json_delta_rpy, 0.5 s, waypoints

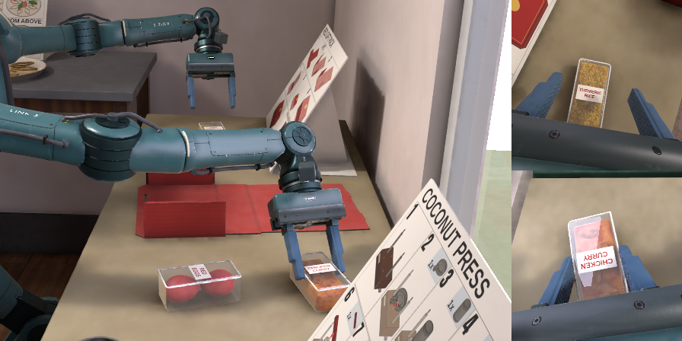R 664 -326 40, 13 -64 -75, -98 -20 0, 56. L 548 386 105, 4 -57 -82, -100 -8 0, 85. Base. Camera 427 -1299 574, 13 93 -35, 99 -12 3

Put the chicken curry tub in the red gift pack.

{"right": {"position": {"x": -1.3, "y": 3.9, "z": 76.1}, "rotation": {"roll": 0.1, "pitch": 0.0, "yaw": 0.6}, "grip": 0.45}, "base": {"forward": 0.0, "left": 0.1, "turn_left": 0.0}}
